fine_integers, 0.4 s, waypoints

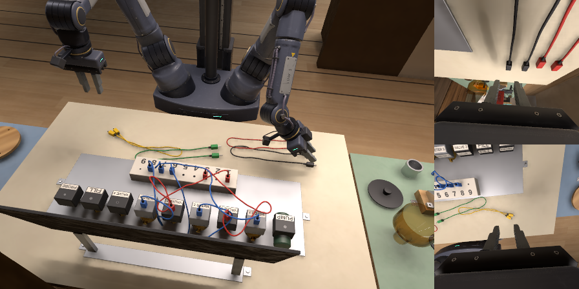R 412 -297 256, 0 -1 -100, -1 -100 1, 31. L 400 414 66, 2 70 -71, -100 2 0, 31. Base. Camera 1043 158 797, -65 -7 -75, -14 99 3
41215,-29687,25618,31288,-126,-51,3083,40001,41446,6635,-17404,17798,7117,3083,0,0,0

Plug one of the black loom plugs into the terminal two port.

41227,-29679,25669,31287,-81,-75,3083,39758,41624,2113,-17354,17829,7239,3082,2,8,2
